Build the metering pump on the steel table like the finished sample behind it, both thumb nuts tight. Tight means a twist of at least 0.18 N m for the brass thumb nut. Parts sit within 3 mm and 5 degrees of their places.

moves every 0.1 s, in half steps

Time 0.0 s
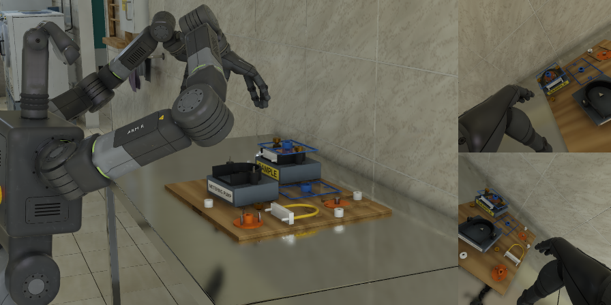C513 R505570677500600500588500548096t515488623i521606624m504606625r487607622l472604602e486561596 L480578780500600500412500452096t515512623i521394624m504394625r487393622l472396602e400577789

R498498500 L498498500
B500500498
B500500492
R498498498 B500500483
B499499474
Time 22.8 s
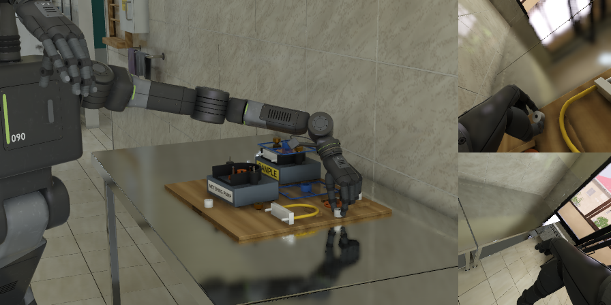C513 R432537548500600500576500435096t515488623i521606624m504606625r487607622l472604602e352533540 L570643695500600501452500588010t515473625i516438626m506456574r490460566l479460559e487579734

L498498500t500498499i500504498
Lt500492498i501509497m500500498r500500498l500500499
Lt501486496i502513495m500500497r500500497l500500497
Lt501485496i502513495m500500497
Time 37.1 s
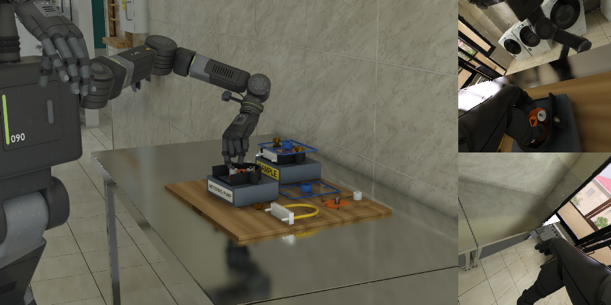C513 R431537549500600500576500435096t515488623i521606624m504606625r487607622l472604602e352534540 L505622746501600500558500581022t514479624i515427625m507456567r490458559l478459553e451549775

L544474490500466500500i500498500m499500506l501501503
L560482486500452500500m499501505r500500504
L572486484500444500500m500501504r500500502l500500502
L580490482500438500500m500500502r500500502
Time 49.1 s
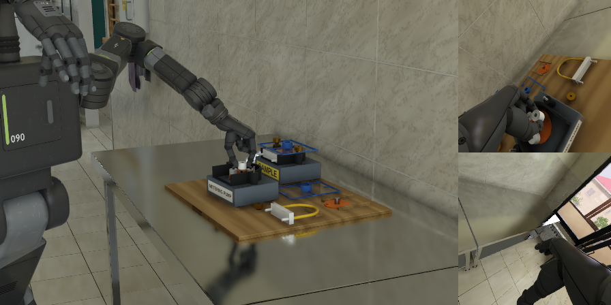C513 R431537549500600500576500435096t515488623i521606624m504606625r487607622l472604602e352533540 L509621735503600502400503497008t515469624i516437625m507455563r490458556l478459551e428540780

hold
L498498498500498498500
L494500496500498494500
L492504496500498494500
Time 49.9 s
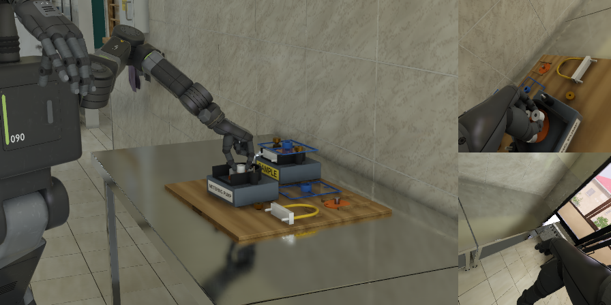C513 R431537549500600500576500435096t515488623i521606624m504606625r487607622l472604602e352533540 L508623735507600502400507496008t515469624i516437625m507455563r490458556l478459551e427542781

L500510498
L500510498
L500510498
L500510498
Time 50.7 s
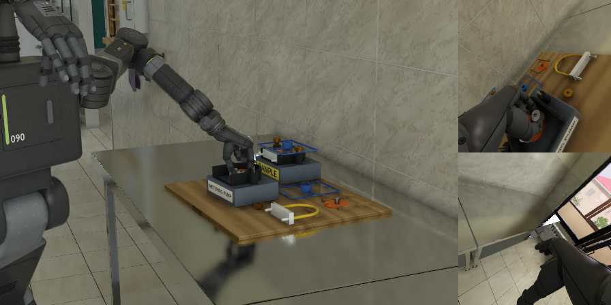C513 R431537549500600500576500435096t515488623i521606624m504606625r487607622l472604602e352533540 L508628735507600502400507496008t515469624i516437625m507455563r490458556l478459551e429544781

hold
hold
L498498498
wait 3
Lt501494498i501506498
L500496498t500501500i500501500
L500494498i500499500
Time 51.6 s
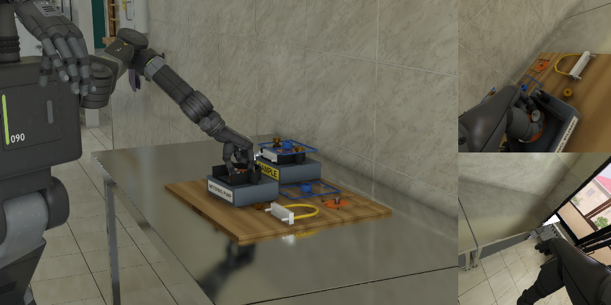C513 R431537549500600500576500435096t515488623i521606624m504606625r487607622l472604602e352533540 L508628735507600502400507496009t515471624i516437625m507455563r490458556l478459551e429544781

L500494498t500501500i500498500
L500490498t500501500i500498500
L500482496t500502500i500497500
L500468496t500507500i500493500m500501504r500500503l500501501
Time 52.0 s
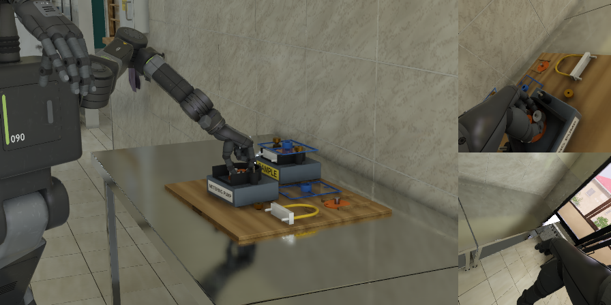C513 R431537549500600500576500435096t515488623i521606624m504606625r487607622l472604602e352533540 L508626735507600502400507496012t515472624i516434625m507455563r490458556l478459551e429543781

L498458496500502500500m500502507r500501504l501502505
L500456496502514500500m500501509r500503504l500501504
L500460494502530498500r500502505l500501503
L504460490502546498500m500499504r500500504l500500502
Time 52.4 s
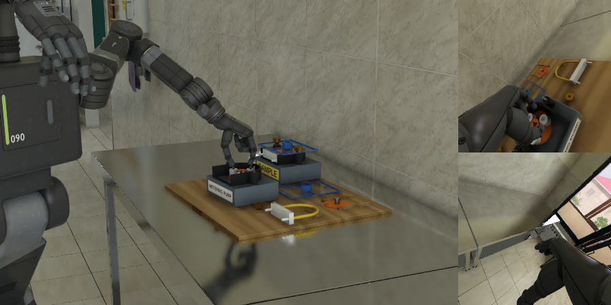C513 R431537549500600500576500435096t515488623i521606624m504606625r487607622l472604602e352533540 L508618735507600502400507506021t515478624i516428625m507457572r490460561l478460555e425537780

L506460486502552496500r500500504
L510466484502546496500m500500502l501500502e510430470
L510478482502536498500r500500502e518446474
L508484482502530498500l500500502
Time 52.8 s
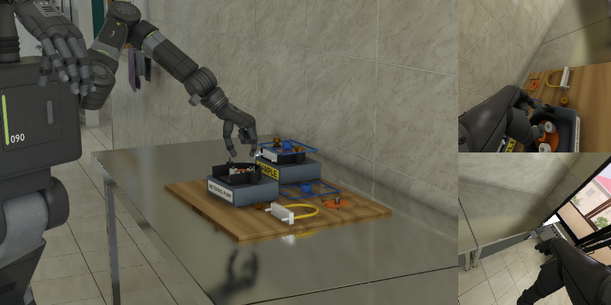C513 R431537549500600500576500435096t515488623i521606624m504606625r487607622l472604602e352534540 L510612732510600501407508537021t515479624i516428625m507457574r490460565l479461558e427524775

L508484486502526498500l500500502e522462476
L510486484502528498500e500520510
L514490474502538498500e490584542
L516496464500550498500e500608546
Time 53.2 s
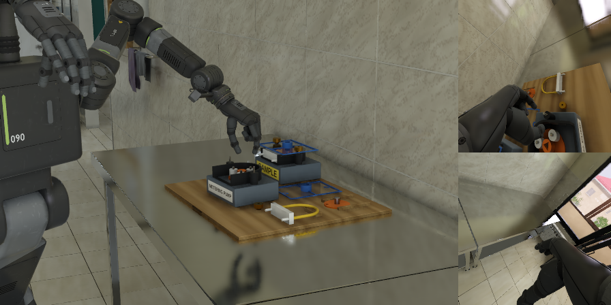C513 R431537548500600500576500435096t515488623i521606624m504606625r487607622l472604602e352534540 L512610728511599501417509555021t515479624i516428625m507457574r490460566l479461559e428527776

L518496460502556496500e520598530
L520498458502556496500
L520498460502548496500
L518496464502538498500
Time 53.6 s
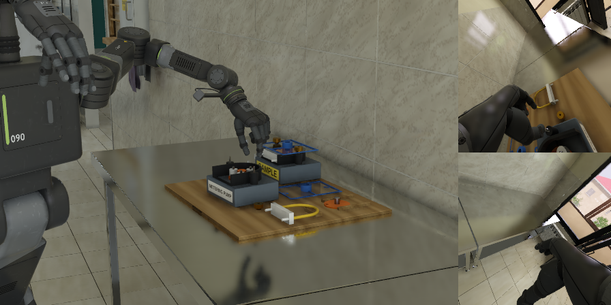C513 R431537549500600500576500435096t515488623i521606624m504606625r487607622l472604602e352533540 L516610722513599497440510579021t515479624i516428625m507457574r490460566l479461560e433544780

L510496474502524498500
L504498488
hold
hold
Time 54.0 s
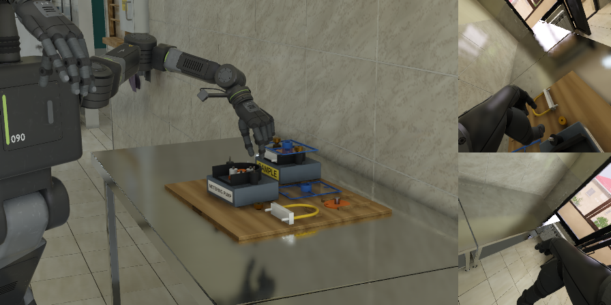C513 R431537549500600500576500435096t515488623i521606624m504606625r487607622l472604602e352534540 L518609718513599496452510587021t515479624i516428625m507457574r490460566l479461560e437547780

hold
L500498498
Lt500501501i499499500
Lt500502501i500497501m499500502
Lt500510502i501489502m499500514
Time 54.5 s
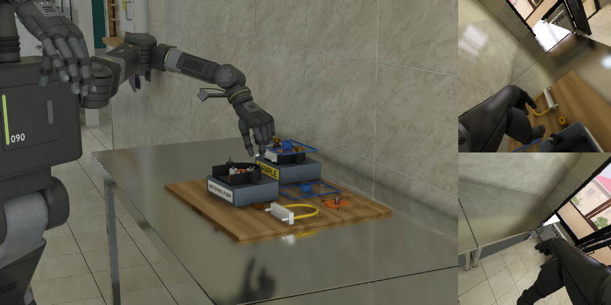C513 R431537549500600500576500435096t515488623i521606624m504606625r487607622l472604602e352533540 L518609718513599496452510587023t515480624i515427625m506457575r490460566l479461560e437547780

Lt500521501i503481501m498483536
Lt500528499i506474499m498452546
Lt500523497i506481498m501440534
Li506487497m502459513
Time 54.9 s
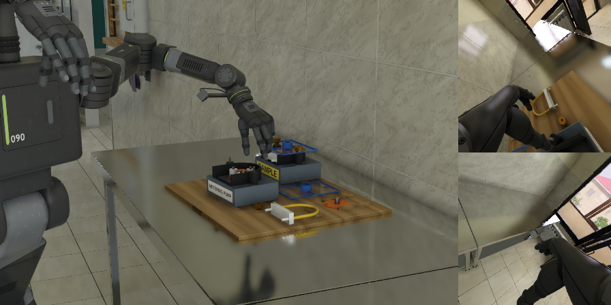C513 R431537549500600500576500435096t515488623i521606624m504606625r487607622l472604602e352533540 L518609718513599496452510587085t515507624i521399626m504415624r490460566l479461560e437547780

Lm502478501
hold
hold
hold
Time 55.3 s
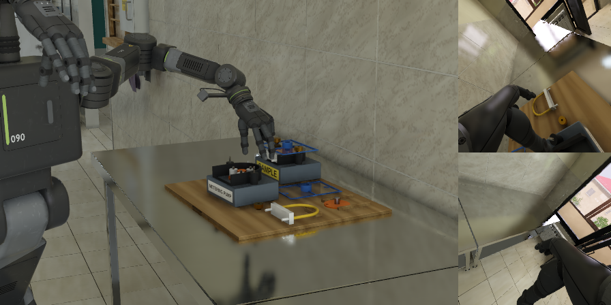C513 R431537549500600500576500435096t515488623i521606624m504606625r487607622l472604602e352533540 L518609718513599496452510587096t515512623i524399626m506394625r490460566l479461560e437547780

L506498484502518500500t500494502i500499500m500501500
L516498470504534498500t500488502i500504500m500507500
L526498454504550496500t500485501i500509500m500512500
L530498448504558496500t500489500i500510500m500512500
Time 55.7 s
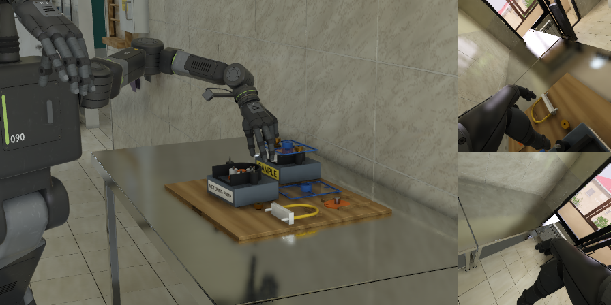C513 R431537549500600500576500435096t515488623i521606624m504606625r487607622l472604602e352533540 L520609715514599495465509593089t515503625i524402626m506398625r490460566l479461560e444551778

L530498440502566496500t500492499i500509499m500512500
L530500440504568496500t500490500i500509500m500512500
L528508446504564496500t500486500i500510500m500512500
L526516452504560496500t500488500i500511500m500512500
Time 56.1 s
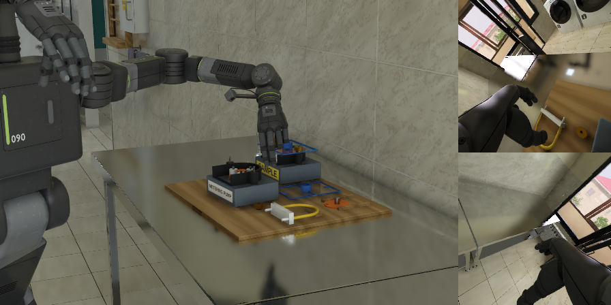C513 R431537549500600500576500435096t515488623i521606624m504606625r487607622l472604602e352534540 L527610702513599491515507599057t515488625i524416626m506416625r490460566l479461560e462557769

L522528460502558496500t500490500i500511500m500512500
L516536466504558496500t500491500i500512500m500512500
L512544474504558496500t500498500i500505500m500504500
L510548480504556496500t500496499i500504499m500503499l500500499
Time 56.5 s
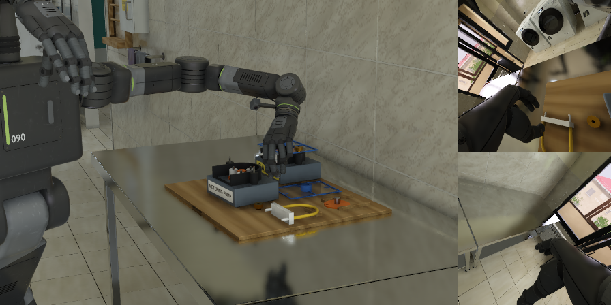C513 R431537549500600500576500435096t515488623i521606624m504606625r487607622l472604602e352534540 L531617695511599488553504584032t515477625i524429626m506429626r490460566l479461560e476562756

L508550484504556496500t500499500i500504500m500503500l500501500
L504548488504554496500t500496500i500504500m500505500
L502544492502550496500t500499500i500501500m500501500
L500542496502544496500t501492499i500504499m500503499r500500499l501499499
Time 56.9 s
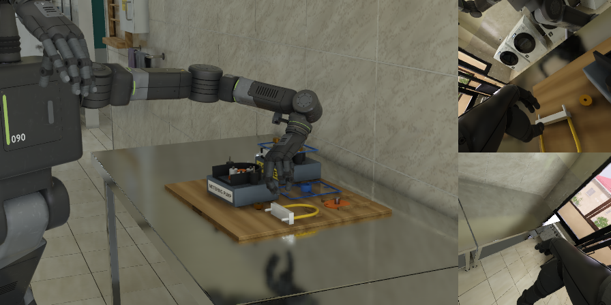C513 R432537548500600500576500435096t515488623i521606624m504606625r487607622l472604602e352534540 L533628692508599486581501559026t515474624i524433626m506433625r490460566l478461560e484567745

L500538498502536498500t500499500i500501500m500501500r499500500l501499500
L498532498502528498500t500494499i500504499m500504499r500500499l500500499
L498518500502518498500t500502500i500499500m500500501r500500501l500500501e510502480
hold
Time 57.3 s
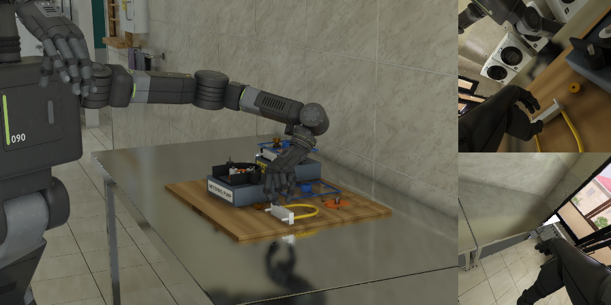C513 R432537548500600500576500435096t515488623i521606624m504606625r487607622l472604602e352534540 L533635692507599486591500541019t515470624i524436625m506435625r490460565l479461559e488569738

hold
Lm500499500
hold
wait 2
L496496500
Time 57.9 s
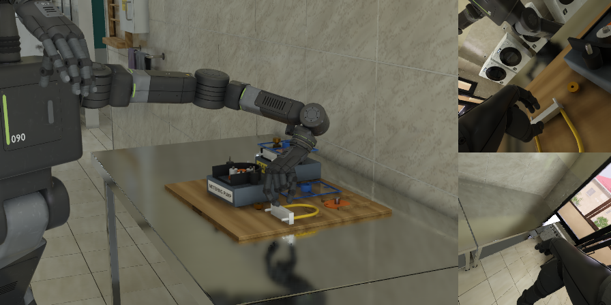C513 R432537549500600500576500435096t515488623i521606624m504606625r487607622l472604602e352533540 L533635692507599486591500540024t515473624i524434625m506433625r490460566l479461560e488569738

L494496500
hold
hold
hold
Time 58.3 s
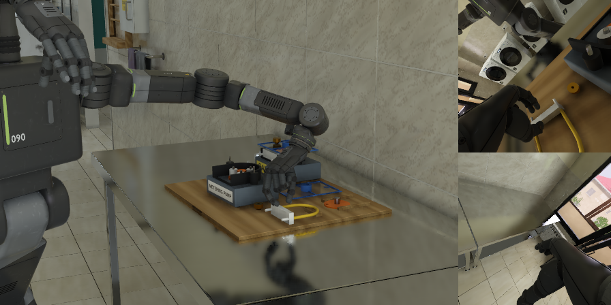C513 R431537549500600500576500435096t515488623i521606624m504606625r487607622l472604602e352533540 L532634692507599486591499540024t515473624i524434625m506433625r490460566l479461560e487569738

L500506500t500496501i500504501m500505500
L500516502500498500500
L498522502t500496500i500505500m500506500
L498522500t500494500i500507500m500506500
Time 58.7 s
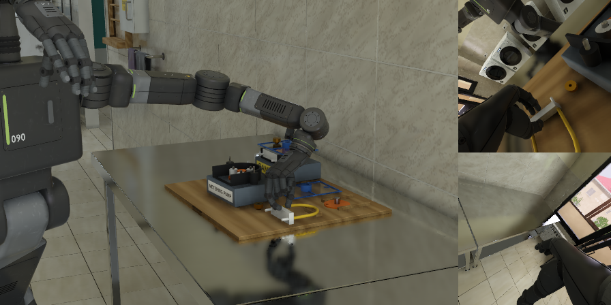C513 R432537549500600500576500435096t515488623i521606624m504606625r487607622l472604602e352533540 L533638693507599486591500541015t515469625i524439626m506439626r490460566l479461560e488570738

L498514500t500494500i500507500m500506500
L498508500i500506500m500506500
Lt500496499i499503499m500502499
L498504500t501489496i499505497m500504497r500500498l500500498
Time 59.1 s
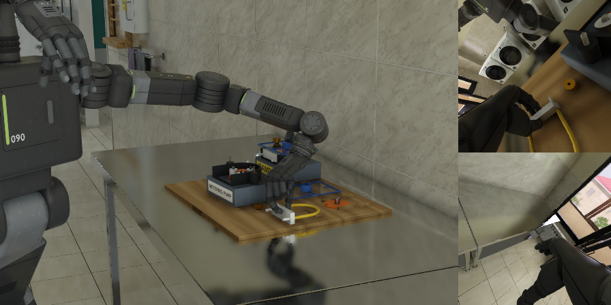C513 R431537548500600500576500435096t515488623i521606624m504606625r487607622l472604602e352533540 L533640693507599486591500541010t515467625i524442626m506442626r490460566l479461560e488571737

Lt502482493i498508496m499507495r500500497
Lt502482493m499508496l501500497
Li498509497r500500497
Lr500500497l501499497
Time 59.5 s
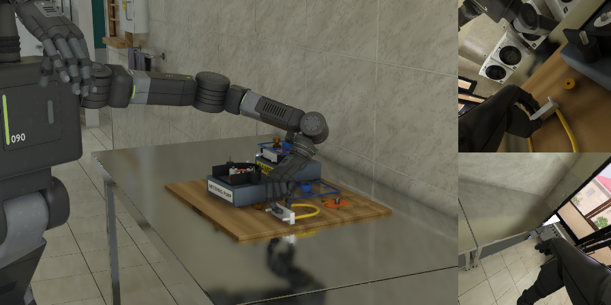C513 R431537549500600500576500435096t515488623i521606624m504606625r487607622l472604602e352533540 L533640693507599486591500541008t515465624i524442625m506442625r490460563l479461557e488571737

Lr500500497
L496486500
L496460500r500500497l500500498
L494430504
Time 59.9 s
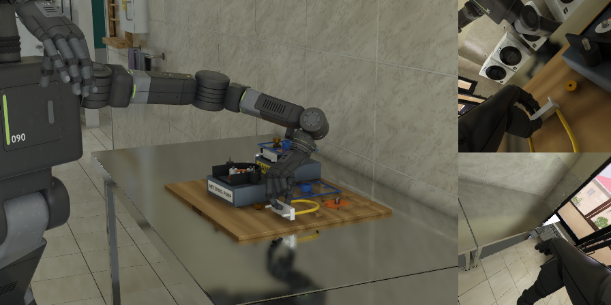C513 R432537549500600500576500435096t515488623i521606624m504606625r487607622l472604602e352533540 L533636693507599486591500541008t515465624i523442626m506442625r490460559l479460554e488570738

L486406512502498500500
L474402526r500499498l500499498
L462408542500496500500
L452426558
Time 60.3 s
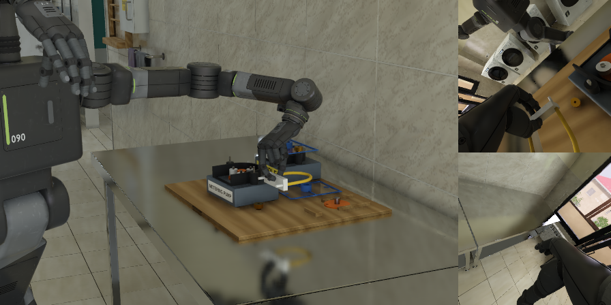C513 R431537548500600500576500435096t515488623i521606624m504606625r487607622l472604602e352533540 L527618699507599486590499543008t515465624i523442626m506442625r491459557l479459552e483564747

L442446570500496500500r499499499l500499499
L434464576
L430480580
L430490580500498502500r500498499
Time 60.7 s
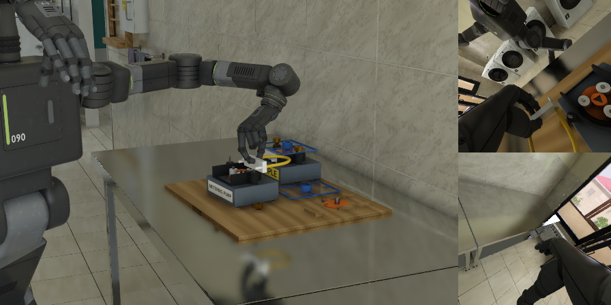C513 R431537549500600500576500435096t515488623i521606624m504606625r487607622l472604602e352533540 L515612715508599487590499544008t515465624i523442626m506442625r490458556l478458551e470559762

L430498582502496502500e424484562
L432504580e420486556
L434510578500498500500e424492548
L444516566500498500500e436490536
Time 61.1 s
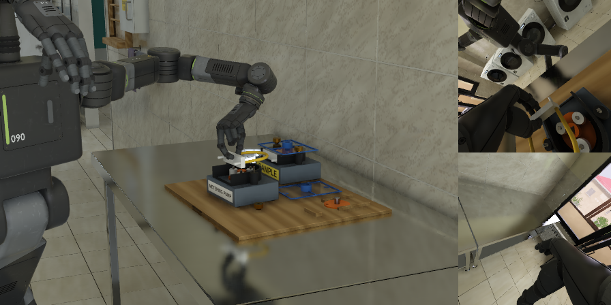C513 R431537549500600500576500435096t515488623i521606624m504606625r487607622l472604602e352533540 L501613731508599487589499546008t515465624i523442626m506442625r490457556l478458551e454556773

L456524550
L474522528
hold
L498502500
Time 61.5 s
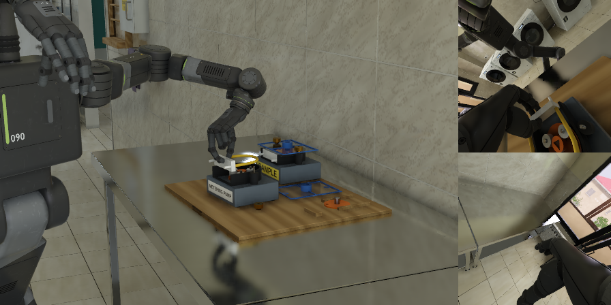C513 R431537549500600500576500435096t515488623i521606624m504606625r487607622l472604602e352533540 L497617736508599487589499547008t515465624i523442626m506442625r490457556l478458551e447555777

hold
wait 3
L500498498
L502498498
hold
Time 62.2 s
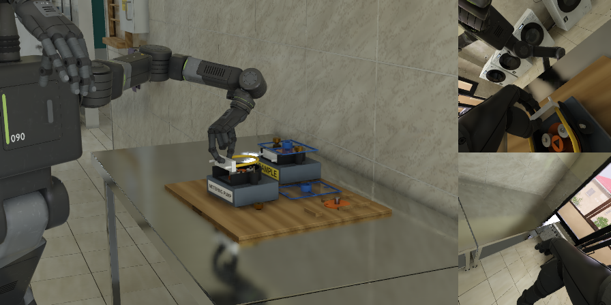C513 R431537549500600500576500435096t515488623i521606624m504606625r487607622l472604602e352533540 L497617736508599488588499547008t515465624i523442626m506442625r490457556l478458551e448555777

hold
hold
L498496496506500504500
L500496492514504510500
L500498490516504512500
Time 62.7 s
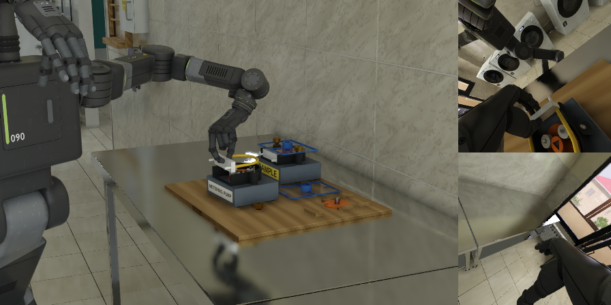C513 R431537549500600500576500435096t515488623i521606624m504606625r487607622l472604602e352533540 L497617736505600492589500546008t515465624i523442626m506442625r490457556l478458551e450555776

L502504492510502508500
L500506496
L500504496
L498504496496500498500
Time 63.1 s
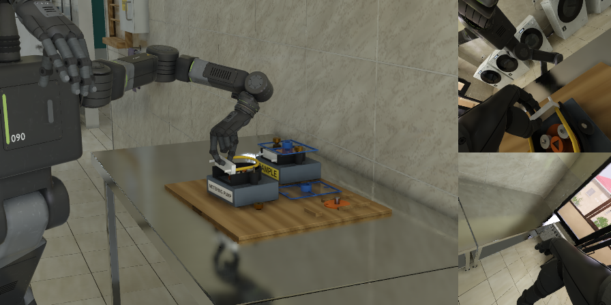C513 R431537549500600500576500435096t515488623i521606624m504606625r487607622l472604602e352533540 L497618735501600496589501545008t515465624i523442626m506442625r490457556l478458551e453555774

L498506498494500496500
L498506502490500494500
L498508502490500494500
L496508502492500496500
